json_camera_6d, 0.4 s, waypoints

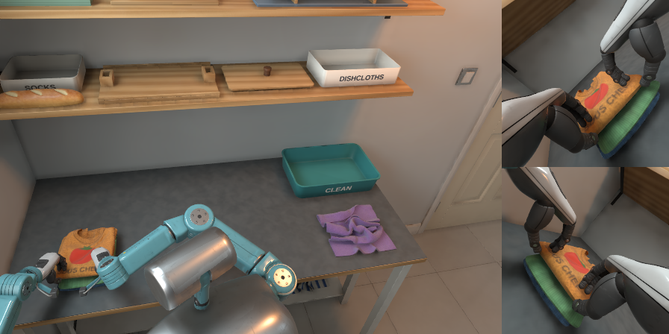R -488 335 1228, -24 60 76, -46 -76 46, 22, tips 15 28 124, 21 65 125, 4 65 125. L -612 343 1207, -3 57 82, 1 82 -57, 22, tips 15 -28 124, 21 -65 125, 4 -65 126. Base. Camera 1950, 7 -76 -64
{"right": {"position": [-0.488, 0.335, 1.228], "rotation": [-0.853, 0.243, -0.461, -0.462, -0.761, 0.455], "gripper": 0.022, "thumb": [0.015, 0.028, 0.124], "index": [0.021, 0.065, 0.125], "middle": [0.004, 0.065, 0.125]}, "left": {"position": [-0.612, 0.343, 1.207], "rotation": [1.000, 0.013, 0.027, 0.005, 0.819, -0.573], "gripper": 0.022, "thumb": [0.015, -0.028, 0.124], "index": [0.021, -0.065, 0.125], "middle": [0.004, -0.065, 0.126]}, "base": [0.000, 0.000, 0.000]}

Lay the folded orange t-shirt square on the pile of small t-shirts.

{"right": {"position": [-0.488, 0.344, 1.236], "rotation": [-0.853, 0.243, -0.462, -0.462, -0.761, 0.455], "gripper": 0.023, "thumb": [0.015, 0.028, 0.124], "index": [0.021, 0.064, 0.124], "middle": [0.004, 0.066, 0.125]}, "left": {"position": [-0.612, 0.353, 1.215], "rotation": [1.000, 0.011, 0.025, 0.006, 0.819, -0.574], "gripper": 0.022, "thumb": [0.015, -0.028, 0.124], "index": [0.021, -0.066, 0.125], "middle": [0.004, -0.066, 0.125]}, "base": [0.000, 0.000, 0.000]}
